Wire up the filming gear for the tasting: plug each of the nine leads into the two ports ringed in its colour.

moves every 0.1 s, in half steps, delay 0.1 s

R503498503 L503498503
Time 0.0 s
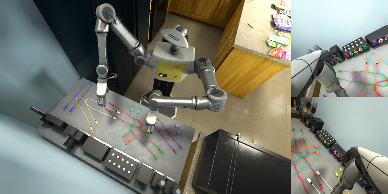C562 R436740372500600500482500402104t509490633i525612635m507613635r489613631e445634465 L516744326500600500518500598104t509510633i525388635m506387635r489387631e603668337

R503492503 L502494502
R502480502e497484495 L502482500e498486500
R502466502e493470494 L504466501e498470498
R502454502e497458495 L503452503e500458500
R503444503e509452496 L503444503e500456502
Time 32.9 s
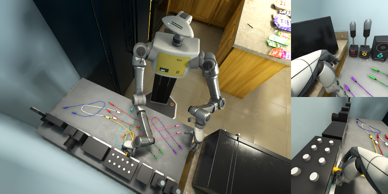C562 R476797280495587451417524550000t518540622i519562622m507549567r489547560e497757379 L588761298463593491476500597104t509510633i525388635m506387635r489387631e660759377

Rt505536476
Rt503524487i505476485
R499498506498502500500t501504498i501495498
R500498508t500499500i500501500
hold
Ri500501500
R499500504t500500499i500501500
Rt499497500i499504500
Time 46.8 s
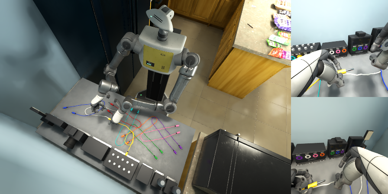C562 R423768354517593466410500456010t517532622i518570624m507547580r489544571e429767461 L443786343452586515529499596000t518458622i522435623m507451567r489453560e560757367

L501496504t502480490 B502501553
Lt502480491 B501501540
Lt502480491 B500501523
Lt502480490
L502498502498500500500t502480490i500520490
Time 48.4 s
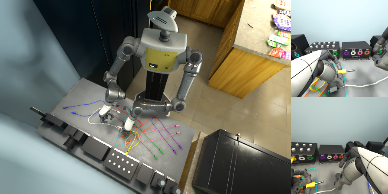C562 R440768337522593469418500443010t517532622i518570624m507547580r489544571e431767441 L466785326450586506510499599000t518458622i524435624m507451567r489453560e579758371

L590492444506470499500t502480490e544504495
L596492437506464499500t503478489i499521488e540502495
L598494436508462500500t503474487i500525485r500500501e535504500
L598496436508458502500t504470483i502528481e530504503
L598496436508456502500t504467480i506532477e530496494
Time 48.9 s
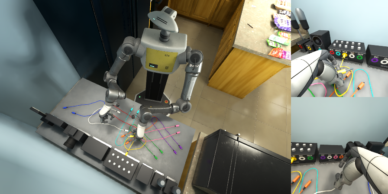C562 R440768337522593469418500443010t517532622i518570624m507547580r489544571e431767441 L491784308449586495477492597000t518457622i518435623m507451567r489453560e591760371

L598498436508456502500t505464477i508534474e527492490
L598498436506454501500t505461474i509537470e520494492
L596500435505454503500t505462475e513496495
L596500435507454504500t505463476e510496494
L598504436507454504500t503466477i509541469e508494492
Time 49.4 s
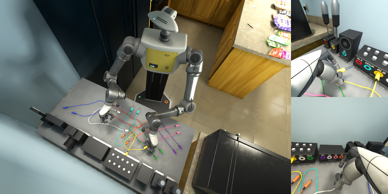C562 R440768337522593469418500443010t517532622i518570624m507547580r489544571e431767441 L518784289452585480440484578000t519453621i518431623m507451567r489453560e597759369

L596510437505456505500t503467478e508492490
L594518437503460505500t503467478e507490489
L594524437503462505500t503467478e505490489
L581530438503466505500t502467478e498486483
L563534438502472502500t502467478e489482477
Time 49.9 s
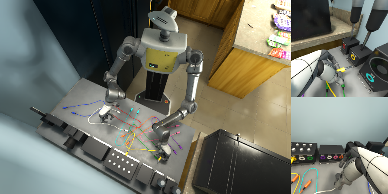C562 R440768337522593469418500443010t517532622i518570624m507547580r489544571e431767441 L542790270457584468417476550000t519453621i519431623m507451567r489453560e599756366

L537534445500480502500t502467478
L510532453t502467478
L496522470t502467478
L496508489t501467479i509542469
L500500500500498500500t501467479
